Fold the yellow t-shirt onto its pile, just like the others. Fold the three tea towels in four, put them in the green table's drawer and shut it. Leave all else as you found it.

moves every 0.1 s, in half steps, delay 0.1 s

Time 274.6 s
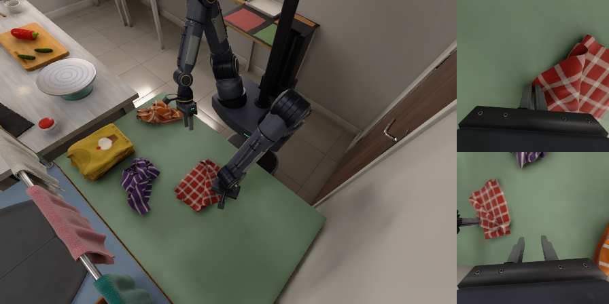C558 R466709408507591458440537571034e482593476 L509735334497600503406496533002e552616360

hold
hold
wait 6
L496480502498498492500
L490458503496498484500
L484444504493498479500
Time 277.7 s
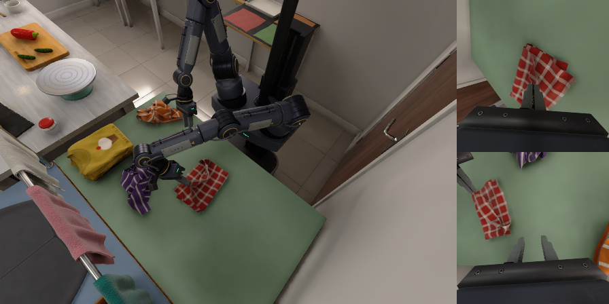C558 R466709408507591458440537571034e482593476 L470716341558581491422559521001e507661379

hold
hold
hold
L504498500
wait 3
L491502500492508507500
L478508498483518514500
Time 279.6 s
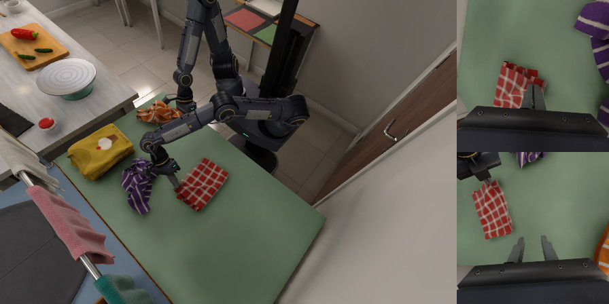C558 R466709408507591458440537571034e482593476 L458728341539581456422554532001e504653391

L504522500
L504508500
hold
hold
L501498502500500500510
L499496503500500500514
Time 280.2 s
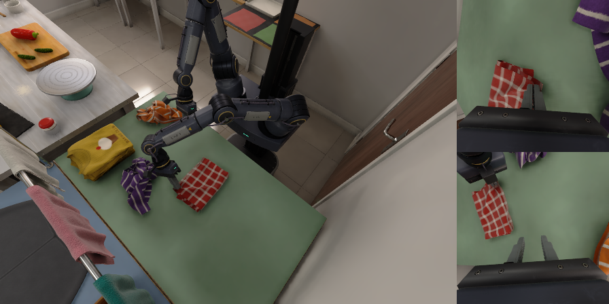C558 R466709408507591458440537571034e482593476 L458731341539581456422554532001e504654391

L498496505
L497494506500500500520
L491484512502502504500
L484470516507504508504
L491454509514506517500
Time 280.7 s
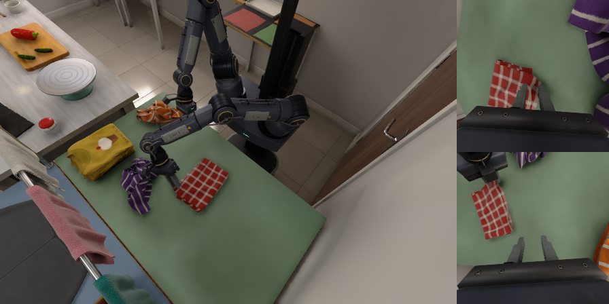C558 R466709408507591458440537571034e482593476 L455728344536583457422552534027e504653392

L508446498521508523503
L525444487523510526500
L533450482523510526503
L544464472520510524500
L554478462517508518503
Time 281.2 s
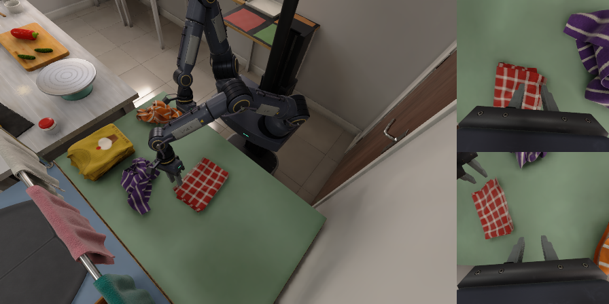C558 R466709408507591458440537571034e482593476 L461716340514595471417527548033e518628384

L560490456515508515500
L562494455513506516503
L564496454513506516500
L565494451513508516503
L563494452513508516500
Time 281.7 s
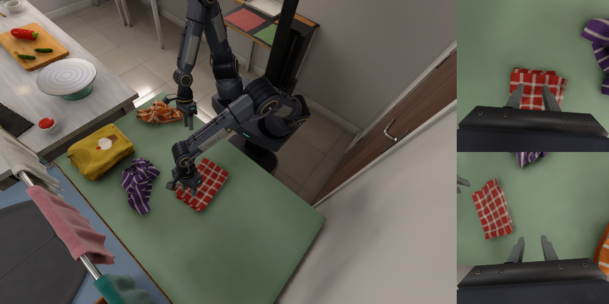C558 R466709408507591458440537571034e482593476 L476715329499598482418509556042e536617372

L560494456513506516500
L539496475509504509500
hold
hold
hold
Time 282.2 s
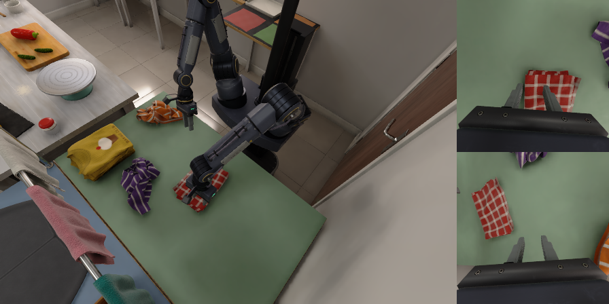C558 R466709408507591458440537571034e482593476 L484714323492599489419500559042e545615365

hold
hold
L502500499
L500500500
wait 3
R526504472502496508500 L503502501501500502500
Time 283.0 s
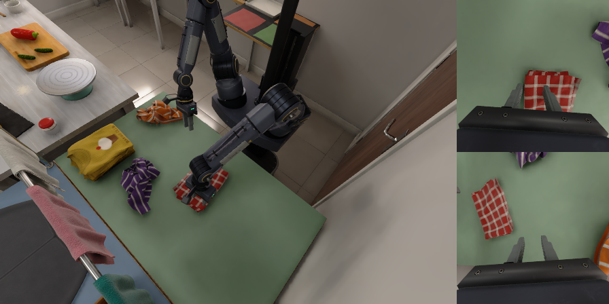C558 R466709408507591458440537571034e482593476 L484714322492599489419500559042e545615365

R552510445503492514500 L504508500504500503500
R568512429505490518500 L506512499505500502500
R568510429505490518503 L505512502504498500500
R566510428505490518500 L503510505504498500500
R564510429504490516500 L504510503504500500500
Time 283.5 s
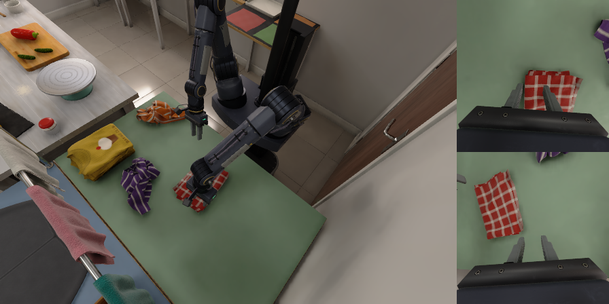C558 R479712394498592462431526568034e496593456 L484717322492599492419498558042e545617363

R566510428504490516500 L503510501504500500500
R565512431504490516500 L504510503504500500500
R563514432505490518500 L504510503504500500500
R560518431507492517500 L504510503504500500497
R559522429507492517500 L504510503504498500497
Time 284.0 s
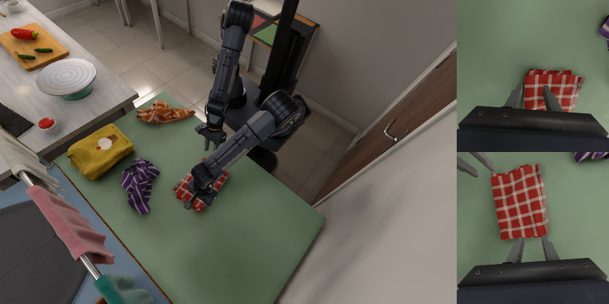C558 R495716375487593466423512562037e523600439 L485720322492600496419496558042e545619361

R559524429510492518503 L504510503504498500500
R557524433510492518500 L504510503504500500500
R553524435509492516500e586572460 L502510504504500500500
R534516459506496511500e552550474 L501506502503500501500
Re519520490
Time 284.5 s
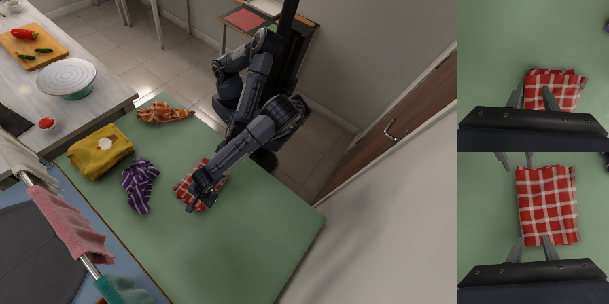C558 R510722357475593472418495557040e545616429 L486723323492600500418493557039e545621359

R500498500
hold
hold
R499498503
hold
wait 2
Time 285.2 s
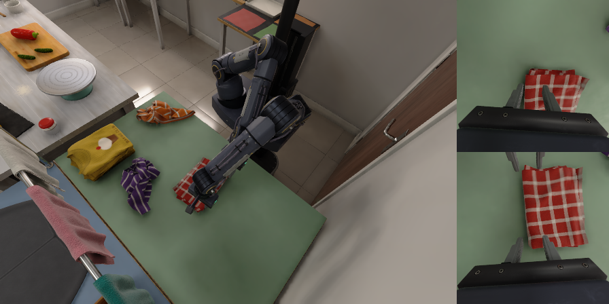C558 R510722357475593473418494558040e545616429 L486723322492600500418493557039e545621359

R499498503
R497498504 L498498505
hold
R497498504
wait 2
R501514502 L501514502
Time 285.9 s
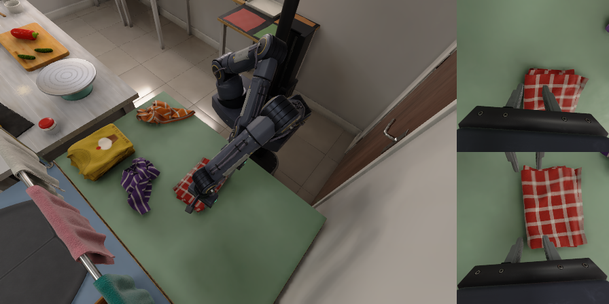C558 R510722357475593473418494558040e544616429 L486723323492600500418493557039e545621359

R500530500 L501530502
R498540501 L501540502
R498538501 L498538501
R499538503 L499538503
R498536501 L499534503
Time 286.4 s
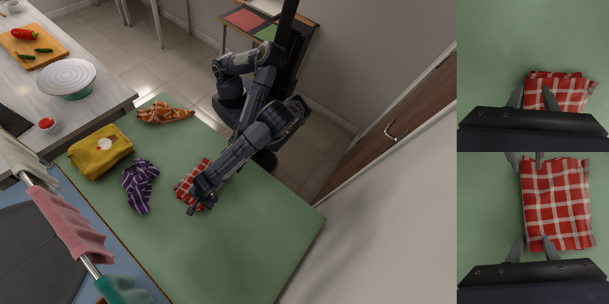C558 R510731357474593473418494558040e545621424 L486732323492600500418493557039e542625357

R499524503 L500522504
L499508503
hold
R501500502500500500492 L501500502500500500493
hold
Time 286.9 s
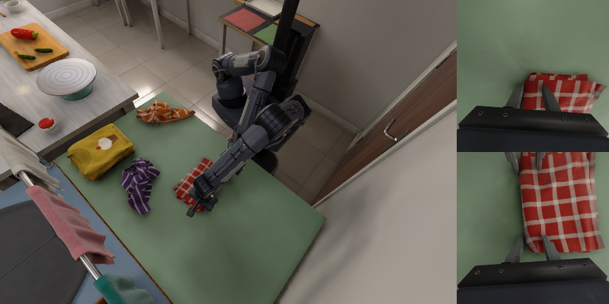C558 R510734357474593473418494558040e545623423 L486735323491600500418493557039e541627356

hold
L499500503500500500504
L499500503499500498506
hold
hold
